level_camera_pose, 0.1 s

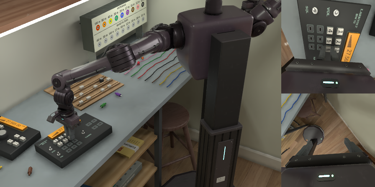R 587 709 1843, 0 100 0, 95 0 31, 110. L -338 982 1220, 0 100 -1, -77 0 63, 15. Base. Camera 1038, -1 53 85, 100 3 0
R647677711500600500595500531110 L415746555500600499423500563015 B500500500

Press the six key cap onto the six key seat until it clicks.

R646677711 L416746555500600499423500563030
